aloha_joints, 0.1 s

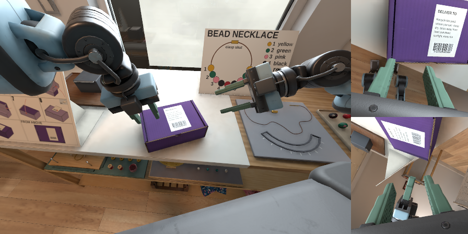R joints 107 82 -71 128 -52 43 -81, 435 -203 1021, 26 84 -47, -82 -7 -57, 44. L joints 144 23 -99 109 -74 71 83, 452 10 990, 11 -20 -97, -4 -98 20, 44. Torso joints 363. Base. Head -13 49. Camera 205 -17 1261, 64 -14 -76, -22 -98 0
[2.511, 0.395, -1.733, 1.900, -1.297, 1.244, 1.445, 0.40, 1.865, 1.428, -1.232, 2.235, -0.908, 0.751, -1.421, 0.40, 0.363, 0.000, 0.000, 0.000, -0.220, 0.859]

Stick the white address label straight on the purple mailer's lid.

[2.579, 0.509, -1.731, 2.015, -1.283, 1.277, 1.408, 0.40, 1.866, 1.427, -1.231, 2.235, -0.910, 0.752, -1.418, 0.40, 0.363, 0.000, 0.000, 0.000, -0.221, 0.859]
